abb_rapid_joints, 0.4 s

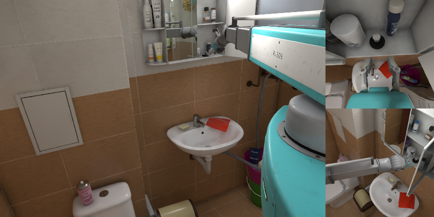R joints 72 179 222 29 -45 142, 436 -946 1334, 54 -57 -62, -72 -70 1, 36. Torso joints 955. Camera 172 364 1531, 40 -83 -38, -91 -40 -8
MoveAbsJ [71.5,178.7,222.5,28.6,-44.9,141.9], vmax, fine, tool0;
g_MoveTo 35.5;
Set_torso [954.7];

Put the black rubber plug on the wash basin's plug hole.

MoveAbsJ [70.6,192.6,236.1,28.8,-44.6,142.3], vmax, fine, tool0;
